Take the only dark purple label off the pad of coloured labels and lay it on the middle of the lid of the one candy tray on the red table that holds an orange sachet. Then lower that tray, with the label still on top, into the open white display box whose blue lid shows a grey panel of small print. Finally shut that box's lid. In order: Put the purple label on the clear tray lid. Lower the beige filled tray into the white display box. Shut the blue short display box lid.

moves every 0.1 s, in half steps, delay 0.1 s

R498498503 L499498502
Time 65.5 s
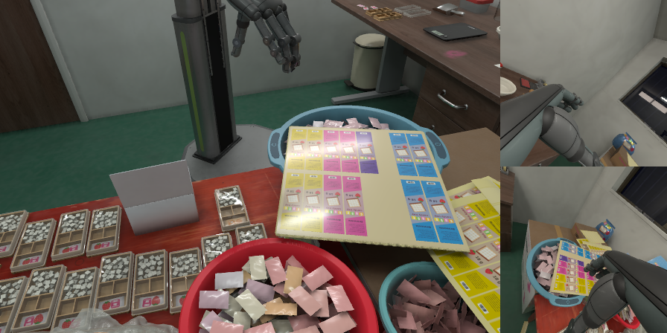C539 R504569425500600500585500447114t518487647i525624648m505625649r485625645l467623622e395509447 L661565594494512401401512507114t518513647i525376648m505376649r485375645l467377622e575584703

hold
Ri501500500r500488501l500497501
Ri502500500m502500500r500451492l502474508
Ri503500500r502430465l507437495
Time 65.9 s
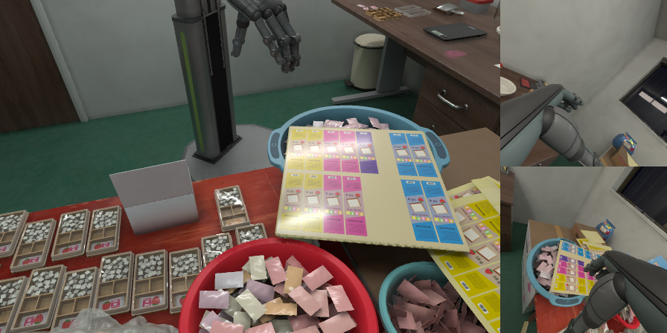C539 R504569425500600500585500447114t518487647i526624649m505625649r485618645l467620624e395509447 L661565594494512401401511507114t518513647i525376648m505376649r485375645l467377622e575584703

Rm502500500r503440437l509428462
Rr503472444l505454445
Rm501500500l502486455
Rl500502483
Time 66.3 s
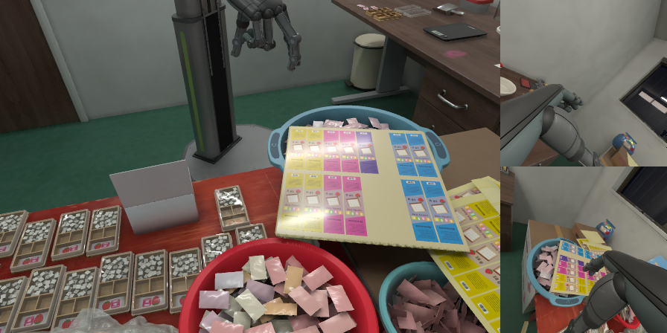C539 R504569425500600500585500447114t518487647i528624648m507625649r488548583l474545583e395509447 L661565594494512401401511507114t518513647i525376648m505376649r485375645l467377622e575584703

Ri500499500r500500498l501501493
R499494490496502500500t500503501i500494501m500496500r500500499
R500490474489504498500t500507501i500491501m500493500
R503482450482510496500t500510501i500489500m500490500
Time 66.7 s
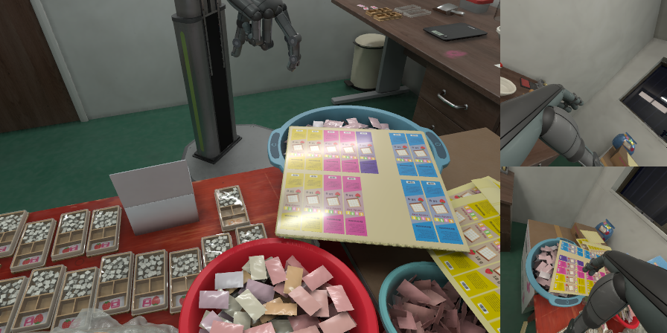C539 R504569424500600499584499446114t518488647i528620649m508623649r488548579l475547571e396509447 L661565594494512401401511507114t518513647i525376648m505376649r485375645l467377622e575584703

R505478428473514495500t500511500i500489500m500489500
R505474412466518493500t500511500i500490500m500489500
R506474403463520491500t500511500i500490500m500489500
R507476401461522490500t500511500i500489500m500489500
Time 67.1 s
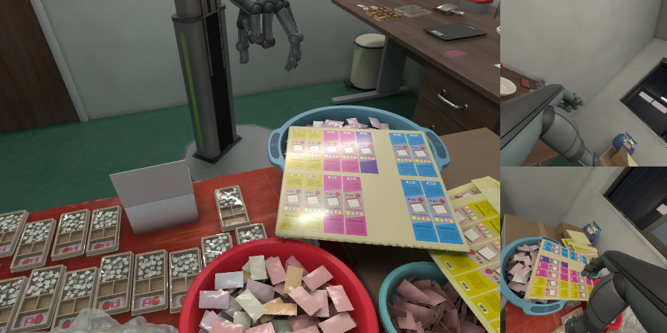C539 R505566411503599484580488441087t518502648i528606649m507609649r488548579l475547571e397512446 L661565594494512401401511507114t518513647i525376648m505376649r485375645l467377622e575584703

R509480402462524488500t500511500i500489500m500489500
R510488408463526487500t500510500i500489500m500489500
R512494413466528486500t500510500i500489500m500489500
R514502421467530484500t500510500i500495500m500489500
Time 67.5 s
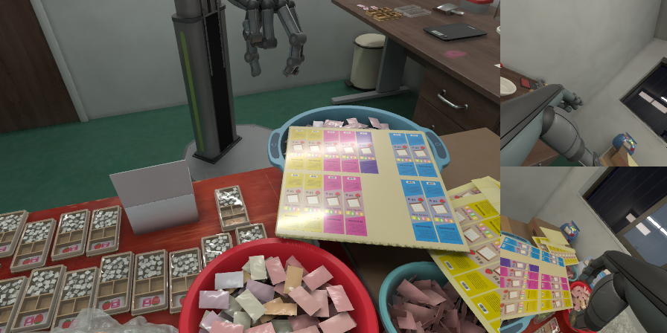C539 R507563394506593464569470435060t518515648i528592649m507595649r488548579l475547571e400524446 L661565594494512401401511507114t518513647i525376648m505376649r485375645l467377622e575584703

R517512431471532482500t500509500i500495500m500495500
R521522443474534481500t500503500i500497500m500495500
R526532455477536481500t500503500
R533544469478538482500t500504499i500497499m500496499r500500499
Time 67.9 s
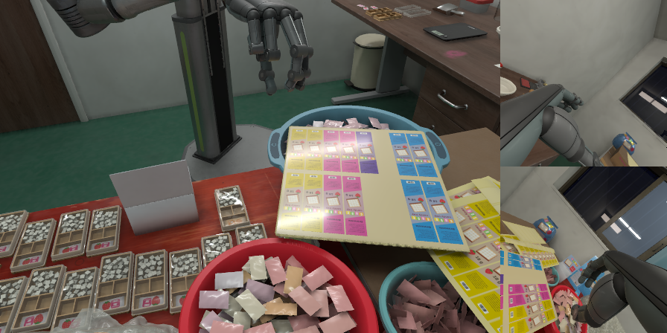C539 R510565381507586449553453429044t518524648i528586649m507586649r488548579l475547571e409544448 L661565594494512401401511507114t518513647i525376648m505376649r485375645l467377622e575584703

R543556487481538481500t501517496i499491498m500492497r500500497l500500498
R554566508486538482500t500501500i500499500m500499500r501500500l500499500
R564572526488536481500i500502501m500502501r500500501l500500501
R571572544492534483500i501505501
